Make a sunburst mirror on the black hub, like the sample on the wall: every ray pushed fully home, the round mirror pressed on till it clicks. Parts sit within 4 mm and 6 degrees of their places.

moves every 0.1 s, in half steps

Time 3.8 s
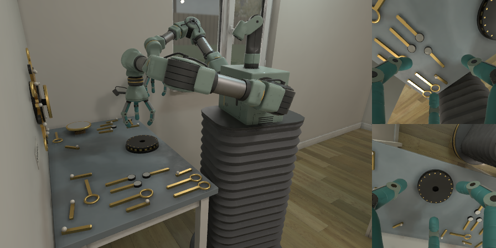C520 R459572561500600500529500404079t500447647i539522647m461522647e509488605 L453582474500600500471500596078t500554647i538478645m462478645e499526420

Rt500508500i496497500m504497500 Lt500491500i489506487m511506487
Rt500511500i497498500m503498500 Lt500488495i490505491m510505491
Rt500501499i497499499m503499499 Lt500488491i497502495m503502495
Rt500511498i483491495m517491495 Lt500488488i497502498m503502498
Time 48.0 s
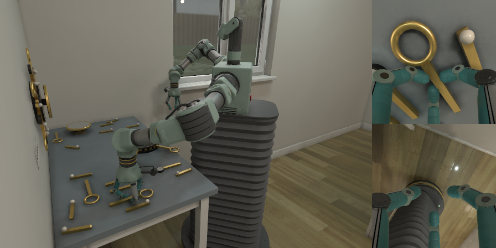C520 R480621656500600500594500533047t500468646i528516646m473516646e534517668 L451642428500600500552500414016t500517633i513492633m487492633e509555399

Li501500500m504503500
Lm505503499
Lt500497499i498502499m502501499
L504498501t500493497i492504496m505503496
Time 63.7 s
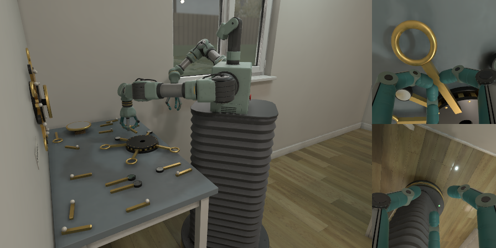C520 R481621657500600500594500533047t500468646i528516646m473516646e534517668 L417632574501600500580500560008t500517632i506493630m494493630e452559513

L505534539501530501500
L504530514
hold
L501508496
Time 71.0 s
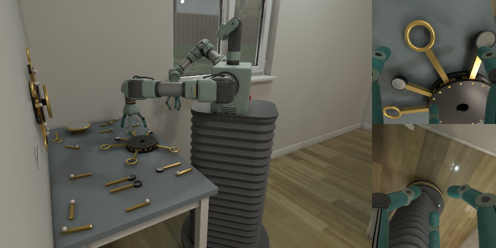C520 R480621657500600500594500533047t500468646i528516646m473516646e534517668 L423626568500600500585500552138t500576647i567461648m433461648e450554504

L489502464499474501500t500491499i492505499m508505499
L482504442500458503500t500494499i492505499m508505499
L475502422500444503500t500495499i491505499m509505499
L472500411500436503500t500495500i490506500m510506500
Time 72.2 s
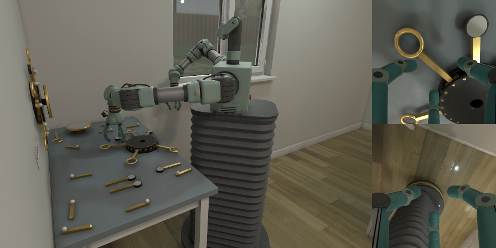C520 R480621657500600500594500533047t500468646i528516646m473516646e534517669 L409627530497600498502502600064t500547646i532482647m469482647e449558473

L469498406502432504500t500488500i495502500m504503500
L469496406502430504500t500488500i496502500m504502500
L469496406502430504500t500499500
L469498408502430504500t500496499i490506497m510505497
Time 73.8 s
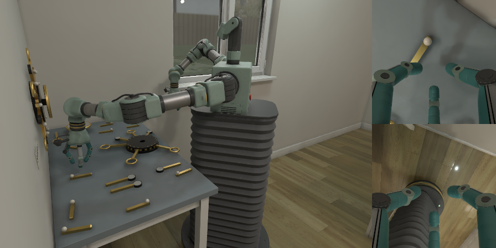C520 R480621656500600500594500533047t500468646i528516646m473516646e534517669 L386627469492600495400492498042t500529646i525485647m475486646e457561447

L479506433503450505500
L487512454502464504500
L494514476
L498512490
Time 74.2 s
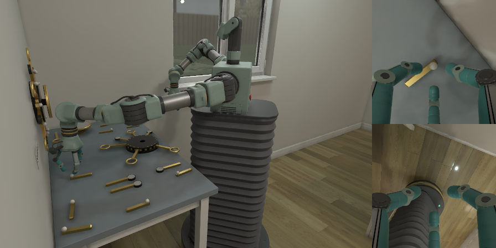C520 R480621656500600500594500533047t500468646i528516646m473516646e534517669 L383629460491599495404490473042t500529646i525485647m475486646e457562448

hold
hold
hold
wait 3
L504498504
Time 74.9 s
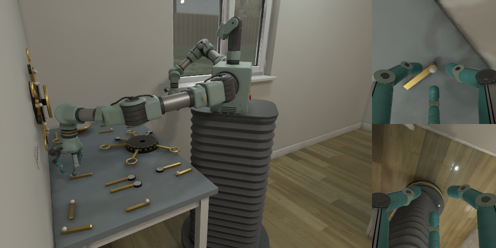C520 R480621656500600500594500533047t500468646i528516646m473516646e534517669 L382631460491599495404490473042t500529646i525485647m475486646e457563448

hold
hold
hold
L503512497t500497500i496502500m503501500
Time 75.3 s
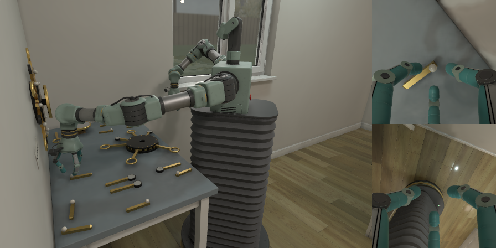C520 R480621656500600500594500533047t500468646i528516646m473516646e534517669 L382631460491599495404490473042t500529646i525485647m475486646e457563448

L504526493t500496500i496503500m503502500
L502532491i496503500m504502501
L502528494t500496501i496503500m503502501
L503516497t500496500i495502500m504502500
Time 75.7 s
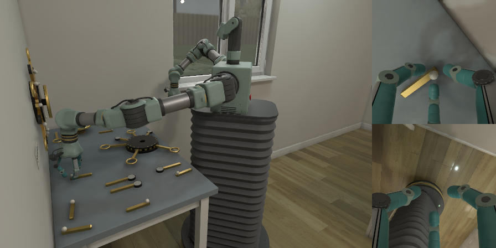C520 R480621656500600500594500533047t500468646i528516646m473516646e534517669 L382636459491599495404490473032t500524647i520489647m479488647e456566450

Lt500496500i495502500m505503500
Lt500495500i495502500m505503500
Lt500495500i495503500m505503500
Lt500495500i495503500m505503500
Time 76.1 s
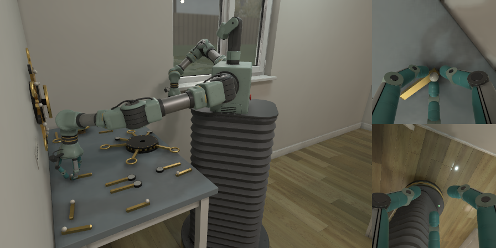C520 R480621656500600500594500533047t500468646i528516646m473516646e534517669 L382637459491599495404490473019t500518647i514491647m485491647e457566450

Lt500495500i495503500m505503500
Lt500495500i495503500m505503500
Lt500495500i495503499m505503499
Lt500497498i495503497m505503497
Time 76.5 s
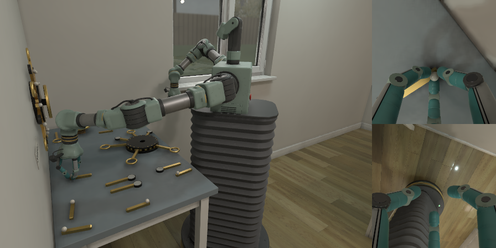C520 R480621656500600500594500533047t500468646i528516646m473516646e534517669 L382636459491599495404490473012t500514647i511493648m488493648e457566450

L503496500t500492495i488507492m512506492
L504490501t500487492i482511487m518510488
L504480501t500486492i481511487m519510488
L504470501
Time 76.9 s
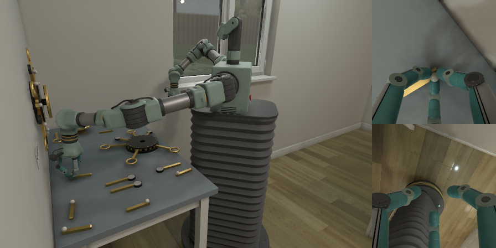C520 R480621656500600500594500533047t500468646i528516646m473516646e534517669 L382635459491599495404490473009t500513645i510494646m489495646e457566449

L506464500500498500500t500487493
L513456506500496500500
L522452517500490500500
L548456542500476500500
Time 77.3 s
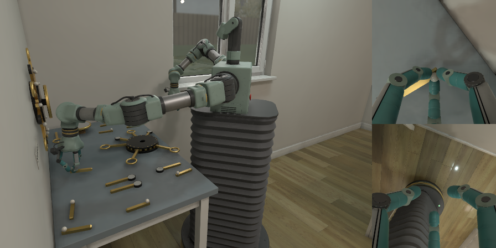C520 R480621656500600500594500533047t500468646i528516646m473516646e534517669 L384628461491599494405490470009t500513645i510494646m489495646e457562447

L575468569501462499500e522500460
L601482594501450499500
L616492608501444499500
L623496614501440499500
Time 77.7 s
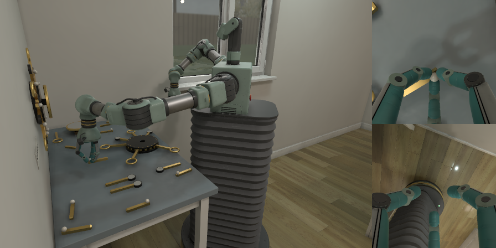C520 R481621656500600500594500533047t500468646i528516646m473516646e534517669 L400626476493599492417490445009t500513645i510494646m489495646e461563439

L623498617501438499500
L620502614500438500500
L613508608500442500500
L590520585499454499500
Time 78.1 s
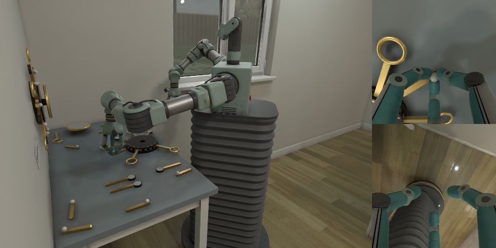C520 R480621656500600500594500533047t500468646i528516646m473516646e534517669 L419626494495599490440489420009t500513645i510494646m489495646e461566440

L563532558500468497500i482511488m519508489
L534534530501482499500
L516530512
L507518501
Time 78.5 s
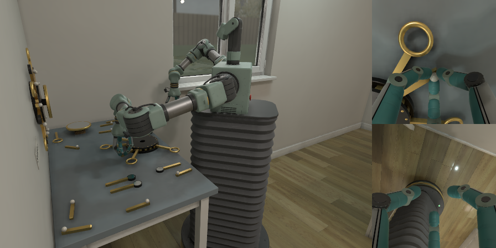C520 R480621656500600500594500533047t500468646i528516646m473516646e534517668 L425632500497599490449490414009t500513645i510494646m489494646e460571444

hold
hold
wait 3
L500500497
hold
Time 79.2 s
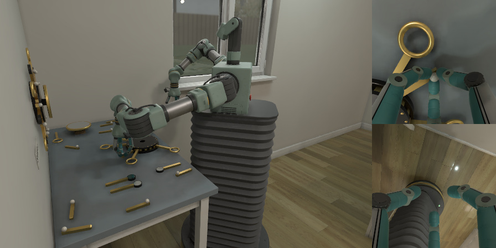C520 R480621656500600500594500533047t500468646i528516646m473516646e534517669 L425633500497599490449490414009t500513645i510494646m489494646e461572444

hold
hold
L501496501508494499500
L502496504516488500500
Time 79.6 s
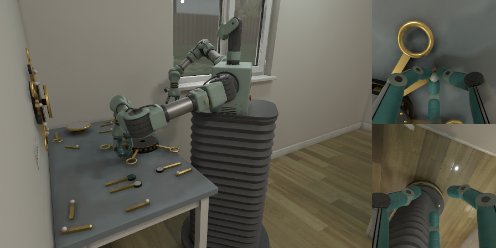C520 R480621656500600500594500533047t500468646i528516646m473516646e534517669 L425633500497600492451492413009t500513645i510494646m489494646e461572443

L503498505516488500500
L505500507
L506502508
L506504511
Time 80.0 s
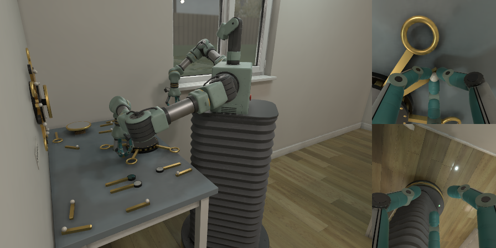C520 R480621656500600500594500533047t500468646i528516646m473516646e534517669 L425633501497600498454497411009t500513645i510494646m489494646e462575442

L506506511
L506506511
L508502509
L508498512
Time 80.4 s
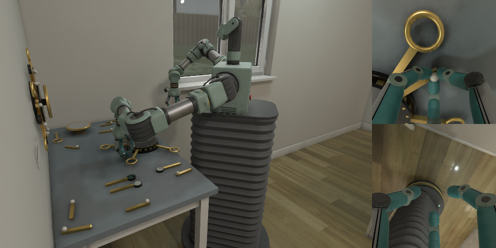C520 R480621656500600500594500533047t500468646i528516646m473516646e534517669 L426634504497600498454497411009t500513645i510494646m490494646e462576443

L510496516
L511494521
L513494525
L513496525
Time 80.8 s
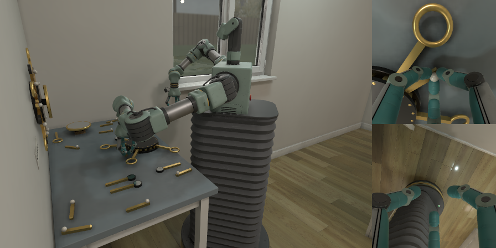C520 R480621656500600500594500533047t500468646i528516646m473516646e534517668 L428634507497600498454497411009t500513645i510494646m490494646e461576445

L511498521
L508498515
L506498508
hold
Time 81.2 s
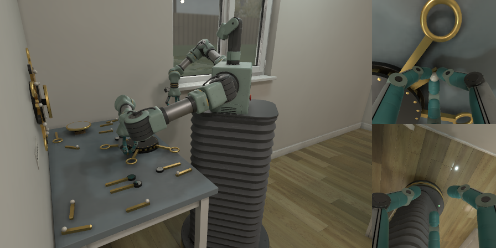C520 R480621656500600500594500533047t500468646i528516646m473516646e534517668 L429634509497600497455496411009t500513645i510494646m490494646e460576447

L504498504
hold
hold
L503498500
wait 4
Li481511487m518507489
hold
hold
Lt500487494i482510488m517507490
Lt500494497i491505495m509503496
L503496503t500501500i500500501m500500501
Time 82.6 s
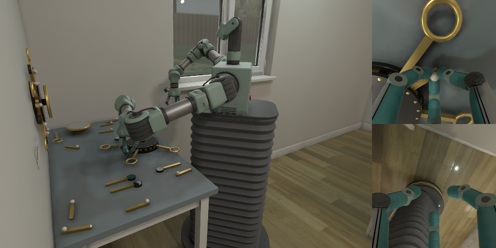C520 R480621656500600500594500533047t500468646i528516646m473516646e534517669 L429634510497600498454496411010t500514646i511494646m489495646e460576447

Lt500502500i501499500m499499500
Lt500502500i502498500m498498500
Lt500503499i503498499m497497499
Lt500508500i509494500m490494500
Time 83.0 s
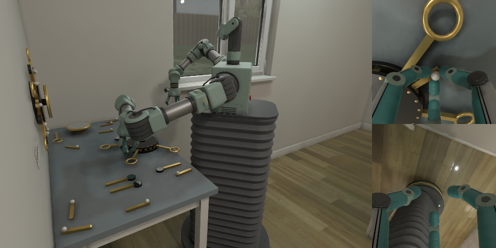C520 R480621656500600500594500533047t500468646i528516646m473516646e534517669 L429634510497600498454497411017t500518646i513493646m487493646e460576447

Lt500516500i513492500m487492500
Lt500512500
Lt500505500
hold
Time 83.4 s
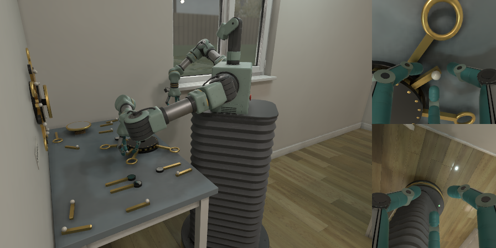C520 R480621656500600500594500533047t500468646i528516646m473516646e534517669 L429634510497600498454497411043t500531646i525486646m475486646e460576447

hold
hold
L501492499i501499500
L503482497
L502472491500504500500
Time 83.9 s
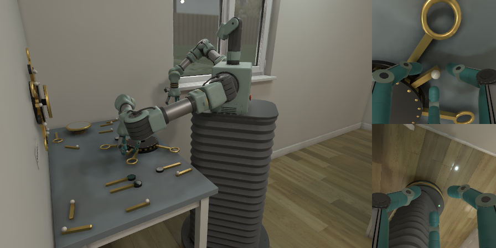C520 R480621656500600500594500533047t500468646i528516646m473516646e534517669 L429633510497600498454497411044t500530646i526485646m474485646e460576447

L500464482500510500500
L500466452499528499500
L499472411499550499500
L495482370499574499500
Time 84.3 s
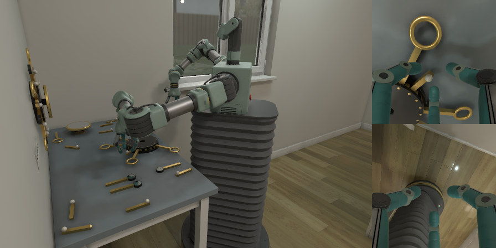C520 R480621657500600500594500533047t500468646i528516646m473516646e534517669 L428628501497600497439496421044t500530646i526485646m474485646e461571442

L494492343499588499500
L494496329497596497500
L495498325496600499500
L495498325496602499500
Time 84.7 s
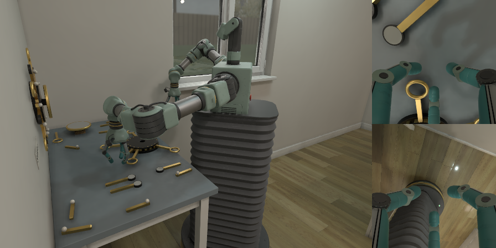C520 R480621656500600500594500533047t500468646i528516646m473516646e534517669 L427627473497600497407496464044t500530646i526485646m474485646e473564424

L493498326496602499500
L493496326496602499500
L496498326496602499500
L496498326496602499500
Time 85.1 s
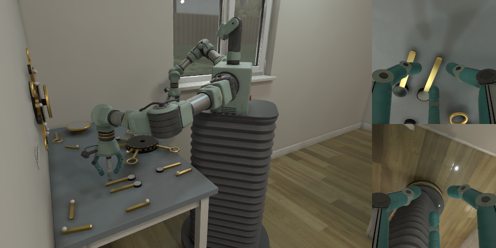C520 R480621656500600500594500533047t500468646i528516646m473516646e534517668 L426627444496600497402497521044t500530646i526485646m474485646e487558411

L496498326494602500500
L493496326494602500500
L493496326493604499500
L494498329493602499500
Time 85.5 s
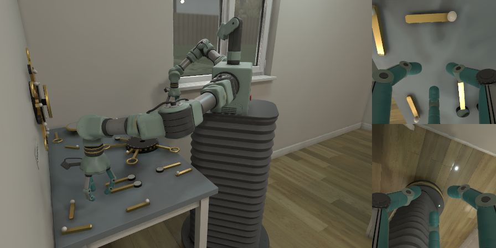C520 R480621656500600500594500533047t500468646i528516646m473516646e534517668 L424627415495600497430499572044t500530646i526485646m474485646e495556405

L495500336493598499500
L497506361494582500500
L499512398496562499500
L499514441497538500500
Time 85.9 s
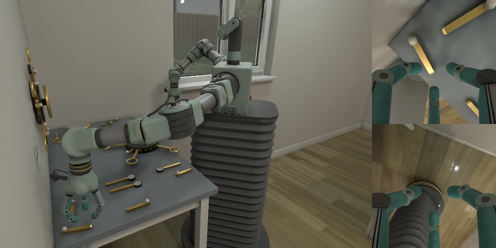C520 R480621656500600500594500533047t500468646i528516646m473516646e534517668 L424629393495600497468501595044t500530646i526485646m474485646e496556405

L500514473497520500500
hold
L503504500
hold
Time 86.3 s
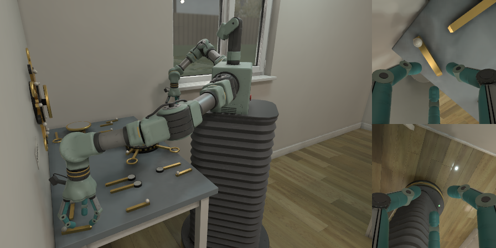C520 R480621656500600500594500533047t500468646i528516646m473516646e534517668 L423631391494600497474502596044t500530646i526485646m474485646e495557406

hold
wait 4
L504494504
hold
hold
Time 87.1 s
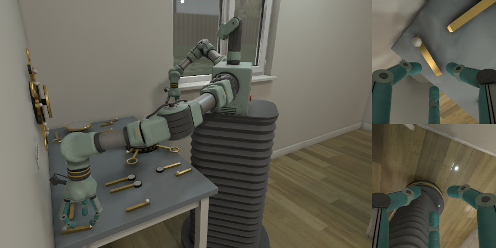C520 R480621656500600500594500533047t500468646i528516646m473516646e534517668 L424631391494600497473502596044t500530646i526485646m474485646e495557406

hold
L501498501
L501516499t500492500i493505500m508504500
L501534496t500489500i490506500m510506500
L502540494t500489500i490506500m510506500
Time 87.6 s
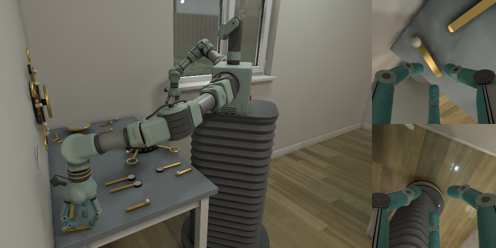C520 R480621656500600500594500533047t500468646i528516646m473516646e534517668 L423633391494600497473502596032t500524646i521488647m479488647e494558406

L501532496t500499500i497501499m503501499
L501516499t500495498i493504497m507504497
Lt500499500i499501500m501501500
Lt500495499i495503499m505503499
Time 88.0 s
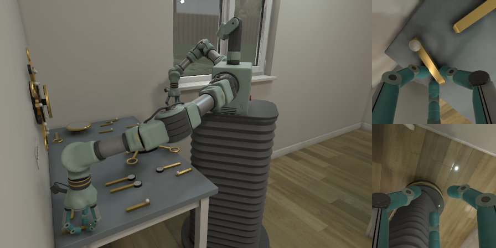C520 R480621656500600500594500533047t500468646i528516646m473516646e534517668 L423638390495600497474502596018t500518645i514492645m486492645e493559407

Lt500494498i492505497m508505497
Lt500492497i490506495m510506495
Lt500492496
L506498502t500491497i494505497m506505497
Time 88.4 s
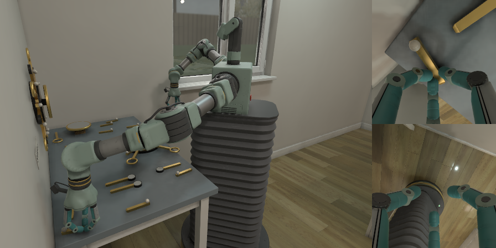C520 R480621656500600500594500533047t500468646i528516646m473516646e534517668 L423638390494600497473502596008t500516645i508493643m493494643e493559407

L512498508
L526498515t500492497
L543500524
L553500531t500495498i498503499m500504499
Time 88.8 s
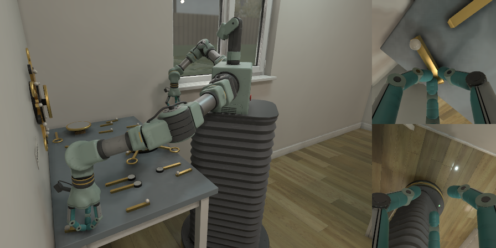C520 R480621656500600500594500533047t500468646i528516646m473516646e534517668 L426637392494600496474502596007t500515646i508493643m494493643e497558405

L556500531t500497498i501502500m498503500
L545500524t500498499i502501501m496502501
L531500517t500499499i503500501m495501501
L516500509t500498499m496501501
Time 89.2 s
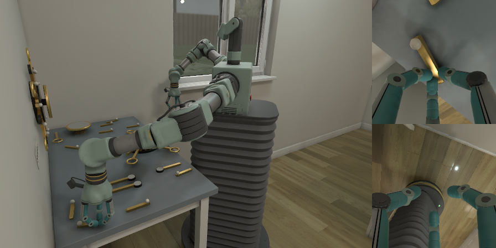C520 R481621656500600500594500533047t500468646i528516646m473516646e534517668 L433637396494600496474502596009t500516646i509493644m493493643e504556401

L509502505t500497499i500501500m498502501
Lt500494498i496503498m502504499
Lt500493497i494505496m504506497
Lt500493497
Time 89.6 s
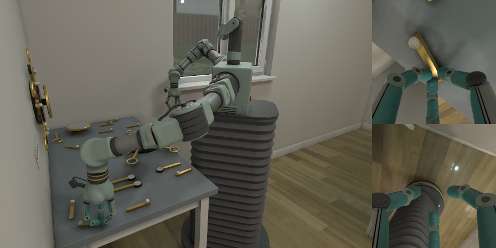C520 R480621656500600500594500533047t500468646i528516646m473516646e534517668 L434637396494600496473502596008t500515645i509493644m494493643e504555401

Li496504498m502505499
L501496501500500500500t500494498i497503499
hold
Li497504498
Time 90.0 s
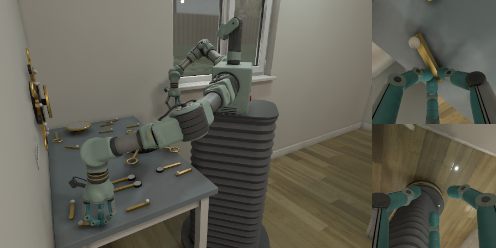C520 R480621656500600500594500533047t500468646i528516646m473516646e534517668 L434637396494600496473502596007t500514645i508493644m494493644e504555401

hold
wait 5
Lt500497499i499502499m501503499
L503500503t500501500i500500501m501500500
L503502503t500502500i501499500m499499500
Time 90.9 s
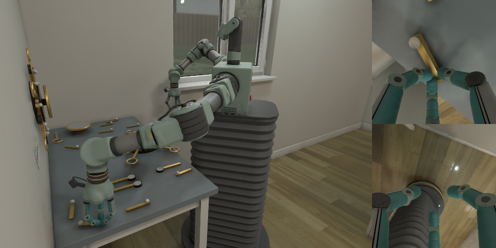C520 R480621656500600500594500533047t500468646i528516646m473516646e534517668 L434637396494600496473502596008t500515646i508493644m494492644e504555401

Lt500503500i503499500m497499500
Lt500504500i504498500m495498500
Lt500508500i510495501m488495502
Lt500511501i515493502m482493503
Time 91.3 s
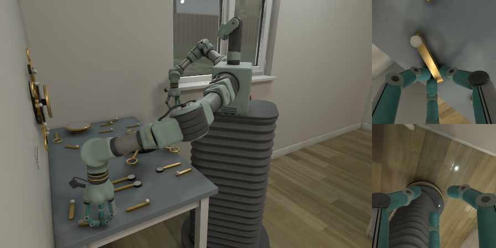C520 R480621656500600500594500533047t500468646i528516646m473516646e534517668 L434638396494600496474502596017t500520646i512491645m490490644e504556401

Lm486495503
hold
hold
Lm498500500
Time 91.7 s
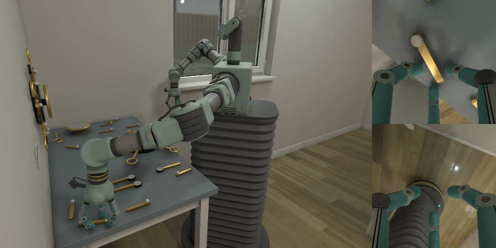C520 R480621656500600500594500533047t500468646i528516646m473516646e534517668 L434638396494600496474502596041t500529647i525485646m476486646e504556401

Lm498500500
L503492500m498500500
L504488501
L497482500500504500500
L487480499501512499500
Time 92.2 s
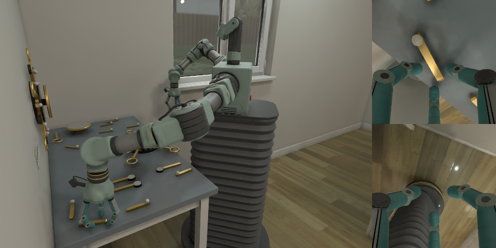C520 R480621656500600500594500533047t500468646i528516646m473516646e534517668 L434636396494600497474502597042t500529647i525485646m475486646e505555401

L463476494501528496500
L436474488502550491500
L424474486504558490500
L434478490504550490500
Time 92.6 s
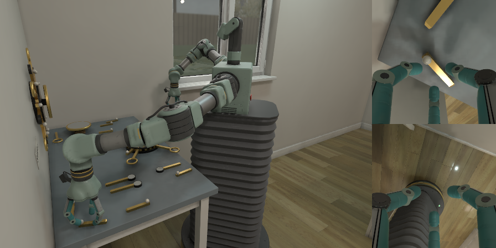C520 R480621656500600500594500533047t500468646i528516646m473516646e534517668 L424633394498600500500500600042t500529647i525485646m475486646e495558406

L460486494502534494500
L483490498
hold
hold
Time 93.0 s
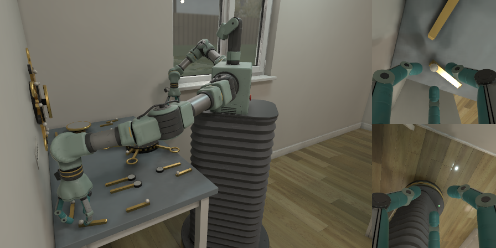C520 R480621656500600500594500533047t500468646i528516646m473516646e534517668 L420632394500600500511499599042t500529647i525485646m475486646e488559410

hold
hold
hold
hold
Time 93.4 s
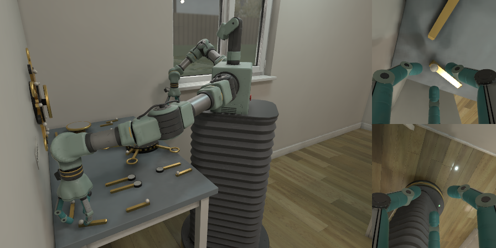C520 R480621656500600500594500533047t500468646i528516646m473516646e534517668 L420632394500600500511500599042t500529647i525485646m475486646e487559410

L499508504500508500500t500495500i497502500m504502500
L496518507500514500500
L495526509500516500500t500495500i497502500
L496524507t500495500i496502500m504502500
